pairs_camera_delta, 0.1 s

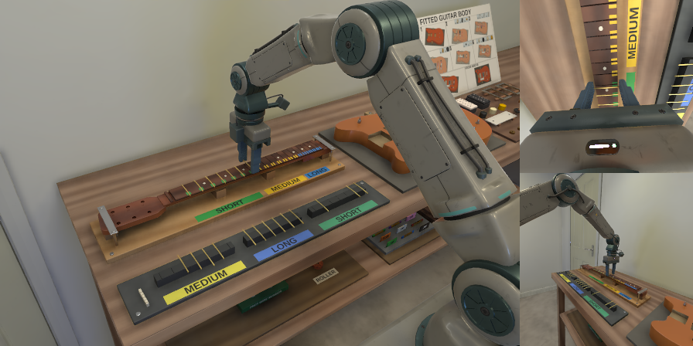R -27 -27 1028, -3 80 59, 55 51 -66, 46. Base. Camera 650, 3 -81 -59

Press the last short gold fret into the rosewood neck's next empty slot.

position x=-1 y=+9 z=+7 rotation rx=+0.1 ry=+0.0 rz=+0.0 grip=-10 | base forward=+0 left=+0 turn_left=+0.0
